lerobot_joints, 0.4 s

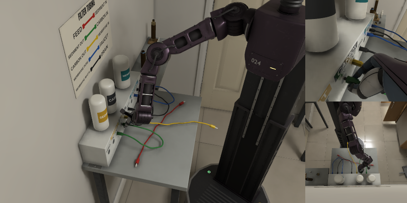R joints 60 43 -125 63 -117 67 31, 391 -455 898, 36 -42 -83, -87 -47 -14, 2, tips 13 30 104, 13 51 105, 5 38 53, -8 36 47, -18 35 43. Torso joints 898. Base. Camera 984 239 1851, -56 -49 -67, -66 75 0
{"j1.pos": 60.4, "j2.pos": 43.2, "j3.pos": -125.1, "j4.pos": 62.9, "j5.pos": -116.6, "j6.pos": 66.9, "j7.pos": 31.0, "grip.pos": 2, "thumb_x.pos": 12.6, "thumb_y.pos": 30.0, "thumb_z.pos": 103.8, "index_x.pos": 13.0, "index_y.pos": 50.9, "index_z.pos": 104.8, "middle_x.pos": 5.5, "middle_y.pos": 38.0, "middle_z.pos": 52.6, "ring_x.pos": -8.1, "ring_y.pos": 36.3, "ring_z.pos": 47.0, "little_x.pos": -18.5, "little_y.pos": 35.5, "little_z.pos": 42.5, "t1.pos": 898.2, "forward.pos": 0.0, "left.pos": 0.0, "turn_left.pos": 0.0}

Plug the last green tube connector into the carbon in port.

{"j1.pos": 60.4, "j2.pos": 43.3, "j3.pos": -125.2, "j4.pos": 63.5, "j5.pos": -117.0, "j6.pos": 67.2, "j7.pos": 31.7, "grip.pos": 0, "thumb_x.pos": 13.8, "thumb_y.pos": 32.5, "thumb_z.pos": 102.8, "index_x.pos": 13.8, "index_y.pos": 48.0, "index_z.pos": 103.9, "middle_x.pos": 5.4, "middle_y.pos": 38.1, "middle_z.pos": 52.6, "ring_x.pos": -8.3, "ring_y.pos": 35.6, "ring_z.pos": 46.9, "little_x.pos": -18.3, "little_y.pos": 35.5, "little_z.pos": 42.5, "t1.pos": 898.3, "forward.pos": 0.1, "left.pos": -0.2, "turn_left.pos": 0.0}
